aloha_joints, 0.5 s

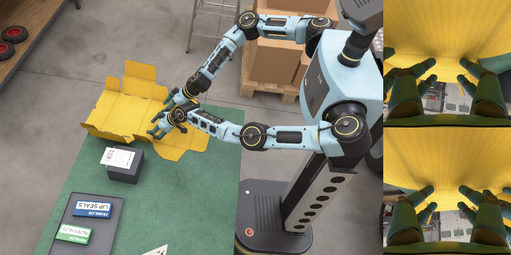R joints 75 32 -111 80 36 -42 -2, 616 -165 32, 62 3 -79, 7 99 9, 44, tips 18 -31 132, 19 29 131, -19 29 131, -19 -28 131. L joints 55 -11 -61 30 25 -41 -52, 658 -48 31, 59 -20 -79, 21 97 -10, 42, tips 18 30 132, 19 -28 131, -19 -28 131, -19 28 131. Torso joints 799. Base. Camera 511 811 1135, -1 -62 -78, -100 -6 6
[0.954, -0.191, -1.066, 0.528, 0.438, -0.712, -0.913, 0.38, 0.018, 0.030, 0.132, 0.019, -0.028, 0.131, -0.019, -0.028, 0.131, -0.019, 0.028, 0.131, 1.303, 0.559, -1.941, 1.390, 0.635, -0.734, -0.035, 0.39, 0.018, -0.031, 0.132, 0.019, 0.029, 0.131, -0.019, 0.029, 0.131, -0.019, -0.028, 0.131, 0.799, 0.000, 0.000, 0.000]

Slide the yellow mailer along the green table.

[0.906, -0.072, -1.072, 0.803, 0.393, -0.832, -0.835, 0.41, 0.020, 0.033, 0.132, 0.019, -0.029, 0.131, -0.019, -0.028, 0.131, -0.019, 0.028, 0.131, 1.350, 0.616, -1.953, 1.503, 0.604, -0.766, 0.011, 0.41, 0.020, -0.034, 0.133, 0.019, 0.029, 0.131, -0.019, 0.028, 0.131, -0.019, -0.028, 0.131, 0.799, 0.000, 0.000, 0.000]
